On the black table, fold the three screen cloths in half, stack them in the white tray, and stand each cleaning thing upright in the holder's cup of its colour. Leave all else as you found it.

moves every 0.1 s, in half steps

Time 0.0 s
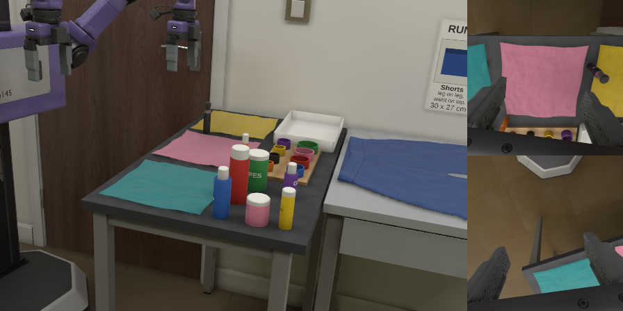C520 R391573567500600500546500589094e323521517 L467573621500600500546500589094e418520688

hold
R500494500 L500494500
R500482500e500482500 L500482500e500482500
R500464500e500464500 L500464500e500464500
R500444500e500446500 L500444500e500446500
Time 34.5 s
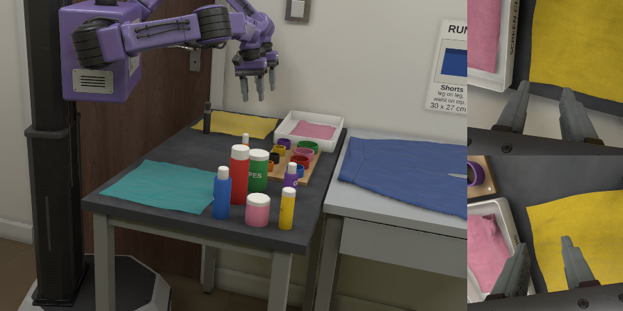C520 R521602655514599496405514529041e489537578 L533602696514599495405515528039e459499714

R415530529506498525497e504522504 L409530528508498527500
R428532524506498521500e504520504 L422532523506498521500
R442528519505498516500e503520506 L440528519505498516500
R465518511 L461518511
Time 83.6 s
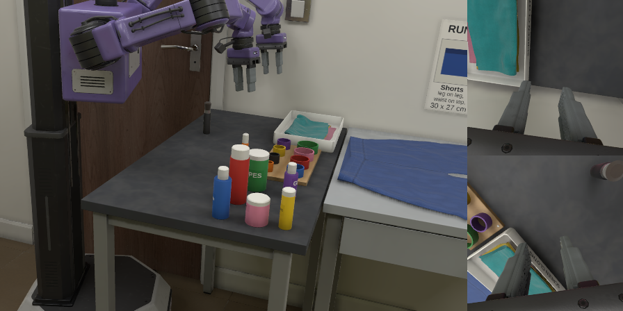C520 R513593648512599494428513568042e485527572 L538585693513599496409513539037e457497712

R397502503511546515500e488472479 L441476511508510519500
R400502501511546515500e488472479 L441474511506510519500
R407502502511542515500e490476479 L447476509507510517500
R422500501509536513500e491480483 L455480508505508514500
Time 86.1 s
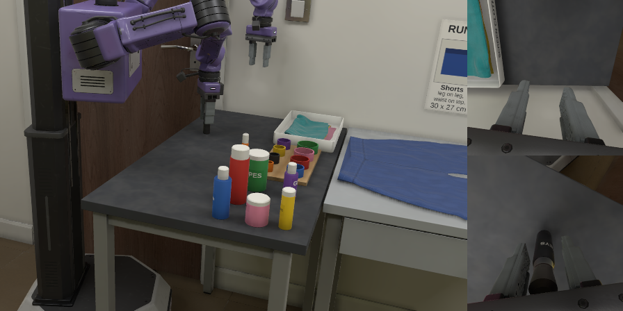C520 R486620651500600500469500595042e486530575 L527580695500600500411500545040e451493713

hold
hold
R500500500500500500497
hold
R500500500500500500497
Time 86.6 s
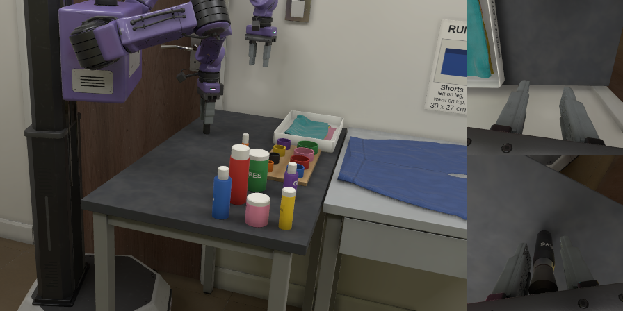C520 R486621651500600500469500595039e486530575 L527580695500600500411500545040e451493713

hold
R500500500500500500497
hold
R500500500500500500497
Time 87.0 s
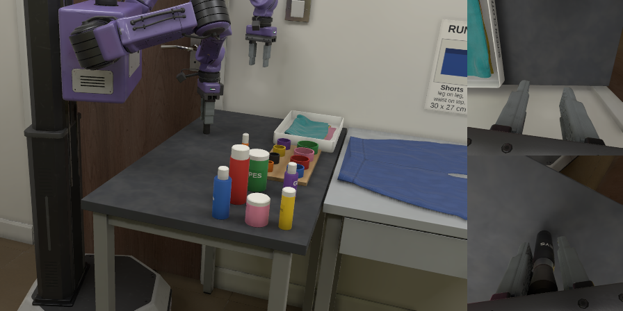C520 R486621651500600500469500595033e486530575 L527580695500600500411500545040e451493713

hold
R500500500500500500497
hold
R500500500500500500497
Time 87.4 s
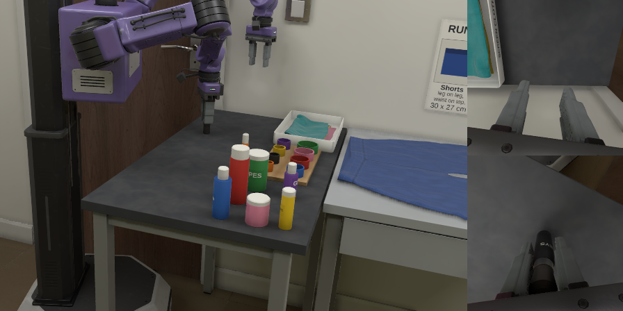C520 R486621651500600500469500595027e486530575 L527580695500600500411500545040e451493713

hold
R500500500500500500497
hold
R500500500500500500497
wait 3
R500484500
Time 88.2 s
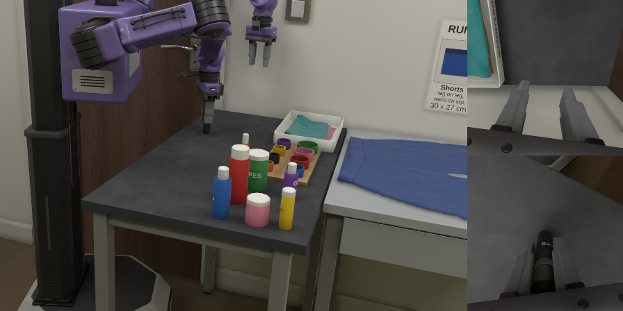C520 R486621651500600500469500595023e486530575 L527580695500600500411500545040e451493713

R500466498
R505440494e490470481
R509424487e487462469
R523430468500502500500e488470453
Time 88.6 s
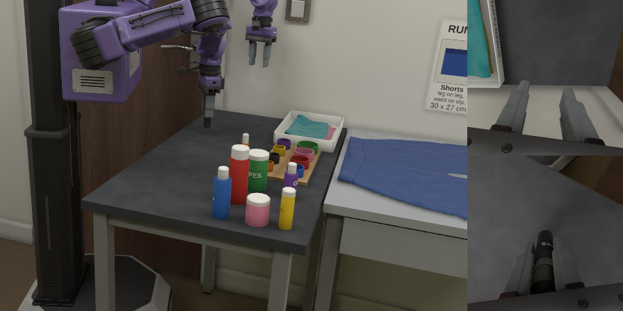C520 R486614651500600500469500595023e485526573 L527580695500600500411500545040e451493713

R539446447e490476437
R550468430500504500500e492492427
R559484421e493500423
R562494417500504500500e493508423
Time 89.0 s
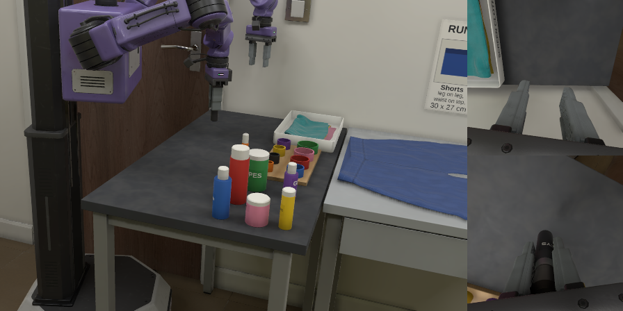C520 R493607642500600500470500595023e484524563 L527580695500600500411500545040e451493713

R562498415e491508425
R562500415500504500500e490514427
R562500415e488514431
R564502415500504500500e486516434
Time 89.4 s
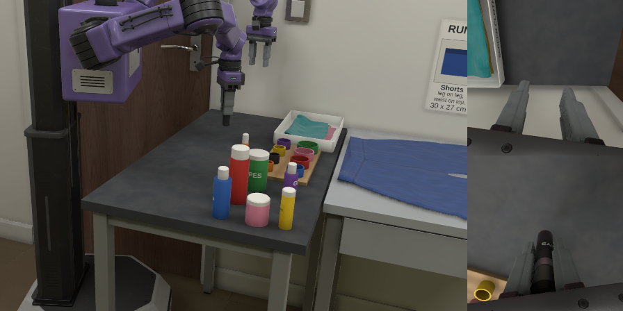C520 R502607629500600501472499596023e483526552 L527580695500600500411500545040e451493713

R564502415e485518438
R564500415e483516442
R564498415498504500500e483516444
R564498415
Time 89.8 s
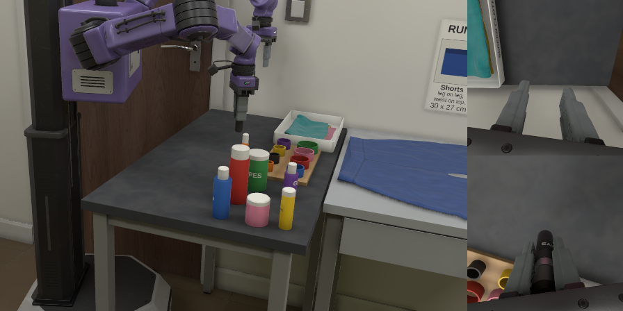C520 R512607617500600501473499596023e480528543 L527580695500600500411500545040e451493713

R562500415
R562500415500504498500
R562500415
R564500415500504498500e485520463
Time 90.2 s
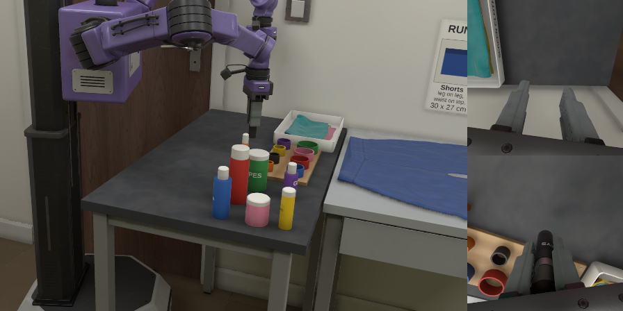C520 R522607604500600501475499597023e478530536 L527580695500600500411500545040e451493713

R564500415e487522467
R564502415498504500500
R562506417
R546516436
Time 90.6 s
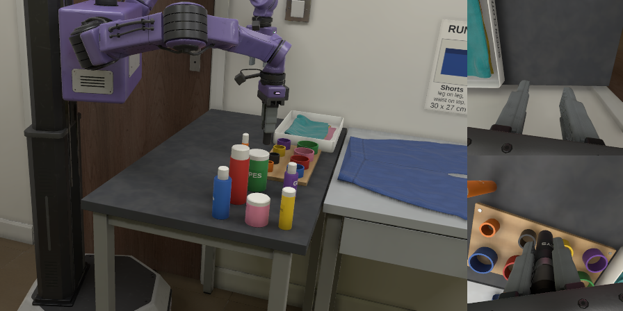C520 R530607593500600501477500597023e476533531 L527580695500600500411500545040e451493713

R532526455500502500500
R516524477
hold
R502506496
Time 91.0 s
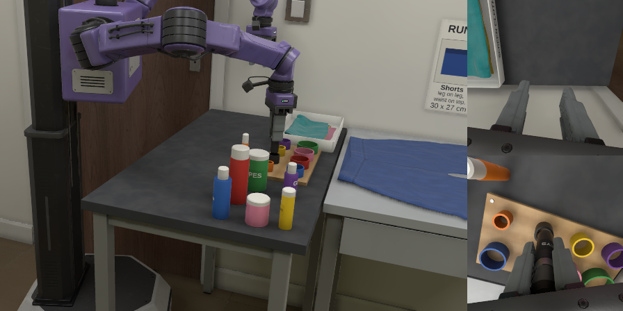C520 R535610586500600500477500597023e476535530 L527580695500600500411500545040e451493713

hold
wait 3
R500500500
R500502500
R500506500
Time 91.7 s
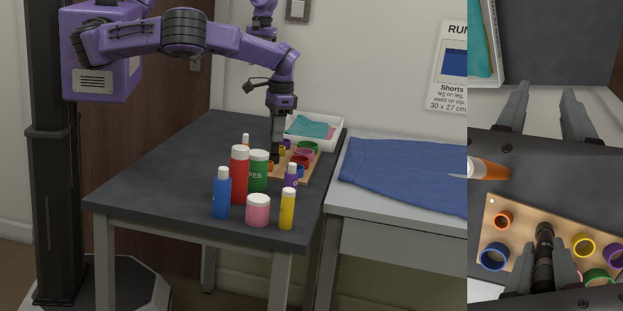C520 R536611586500600500477500597023e476536530 L527580695500600500411500545040e451493713

R500508500
R500512500
R500514500
R500514500
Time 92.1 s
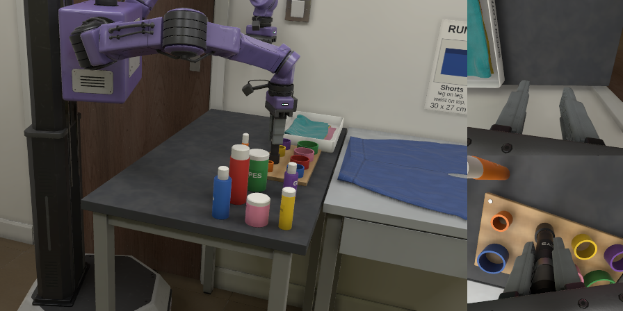C520 R536613586500600500478500597023e476536530 L527580695500600500411500545040e451493713

R500514500
R500514500
R500516500e502514498
R500516500
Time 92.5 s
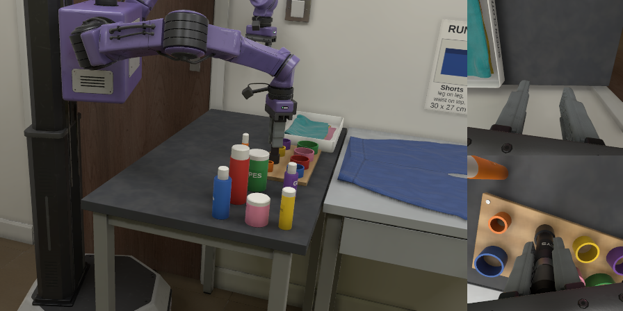C520 R536615586500600500477500597023e476537530 L527580695500600500411500545040e451493713

R500516500
R500516500
R500514500
R498516500
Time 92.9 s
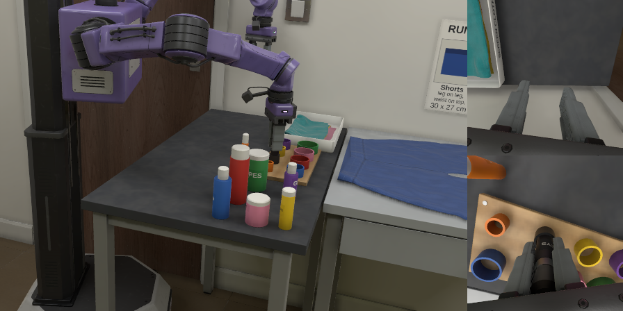C520 R536618586500600500478500597023e477539530 L527580695500600500411500545040e451493713

R500512500
hold
R500500500
hold
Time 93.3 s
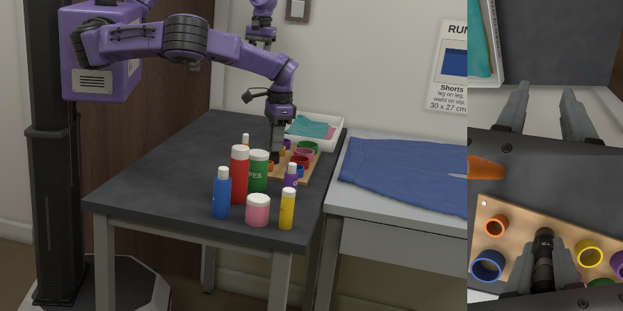C520 R536618586500600500478500597023e477539530 L526580695500600500411500545040e451493713

hold
hold
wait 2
R500500500500500500514
hold
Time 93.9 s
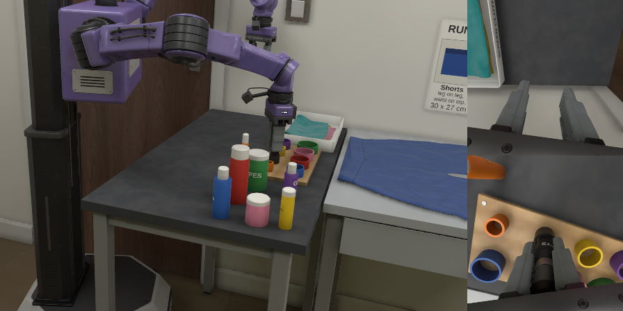C520 R536618586500600500477500597036e477539530 L527580695500600500411500545040e451493713

hold
hold
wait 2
R498484500
R498468500
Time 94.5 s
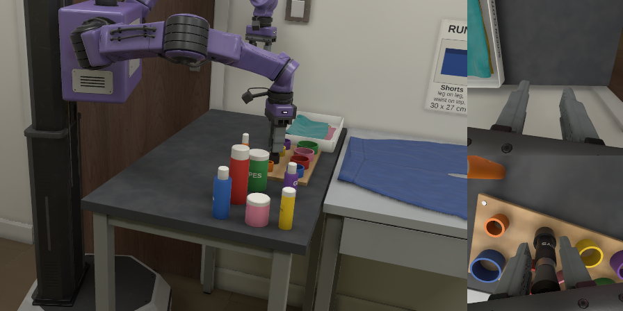C520 R536618586500600500477500597037e477539530 L527580695500600500411500545040e451493713

R498442500
R498422500
R494410495e483466490
R485408489500504500500
